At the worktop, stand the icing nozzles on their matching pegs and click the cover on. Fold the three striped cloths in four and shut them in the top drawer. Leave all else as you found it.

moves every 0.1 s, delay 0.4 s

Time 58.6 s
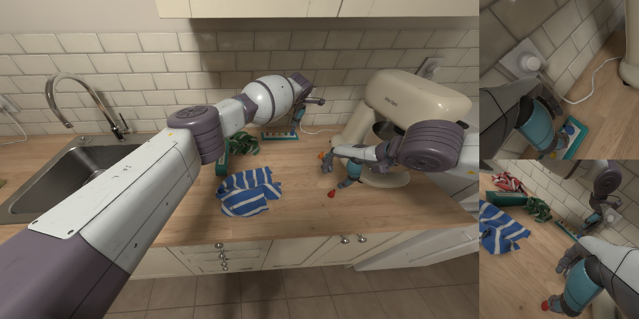C544 R584605341500600499472501596048t521523653i530592655m506592654e671533235 L572610430500600500457500410042t521473653i530411655m506411654e472551333 E495545

L456491486499497500500
L456491488499496500500
L455494489499495500500
R500501500 L455496491499493500500e458496494
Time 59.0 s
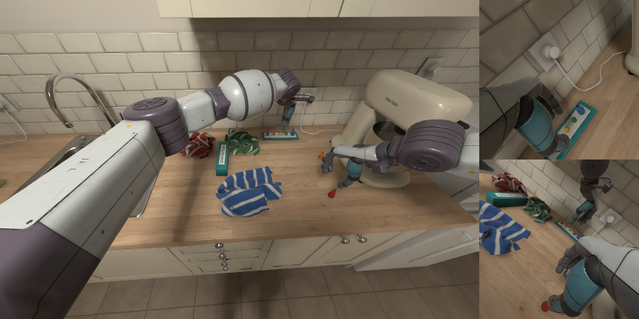C544 R584604341500600499472501596048t521523653i530592655m506592654e672532235 L555605424500600501461501408044t521475653i530410655m506410654e448550336 E495545

R501502499 L454496492499491501500
R502503499 L454496492499490501500
R504504499 L455498491499490500500
R504504499501501500500 L454498492499490500500e464497490
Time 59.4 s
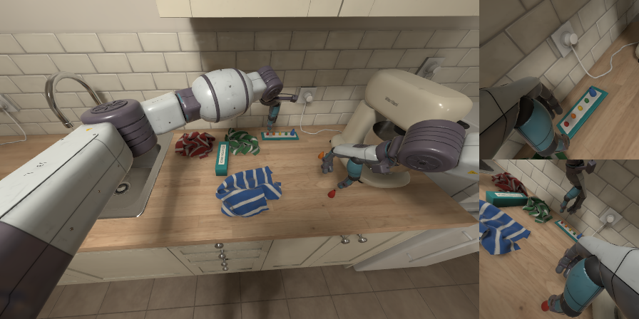C544 R584604341500600499472501596048t521523653i530592655m506592654e672532235 L536602420501600501468501405044t521475653i530410655m506410654e428550334 E495545

R504505498 L453497493499490500500e465495489
R505505497 L453497493499490500500e467496488
R506506497 L453499493499490500500e468498487
R506507497 L454499494499490501500e469498487
